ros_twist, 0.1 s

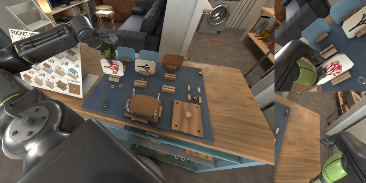R 457 -157 296, 0 0 -100, 100 0 0, 96, tips 15 -12 123, 21 106 124, 4 106 125, -13 107 122, -28 104 102. L 385 459 140, 0 -1 -100, -93 -38 0, 0, tips 15 -39 124, 24 -54 125, 6 -54 125, -9 -40 61, -21 -40 55. Base. Head 38 50. Camera 82 48 483, 51 39 -77, 61 -79 0

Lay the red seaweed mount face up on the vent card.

right_twist: {linear: {x: -0.005, y: 0.001, z: 0.002}, angular: {x: 0.00, y: 0.00, z: 0.00}}
right_gripper: {position: 0.096}
right_thumb: {thumb_x: 0.000, thumb_y: 0.000, thumb_z: 0.000}
right_index: {index_x: 0.000, index_y: 0.000, index_z: 0.000}
right_middle: {middle_x: 0.000, middle_y: 0.000, middle_z: 0.000}
right_ring: {ring_x: 0.000, ring_y: 0.000, ring_z: 0.000}
right_little: {little_x: 0.000, little_y: 0.000, little_z: 0.000}
left_twist: {linear: {x: 0.009, y: -0.124, z: 0.152}, angular: {x: -0.13, y: 0.44, z: 0.00}}
left_gripper: {position: 0.000}
left_thumb: {thumb_x: 0.000, thumb_y: 0.000, thumb_z: 0.000}
left_index: {index_x: 0.000, index_y: 0.000, index_z: 0.000}
left_middle: {middle_x: 0.000, middle_y: 0.000, middle_z: 0.000}
left_ring: {ring_x: -0.005, ring_y: 0.000, ring_z: -0.015}
left_little: {little_x: -0.007, little_y: -0.001, little_z: -0.014}
cmd_vel: {linear: {x: 0.000, y: 0.000}, angular: {z: 0.00}}
head: {pan: 0.00, tilt: 0.00}
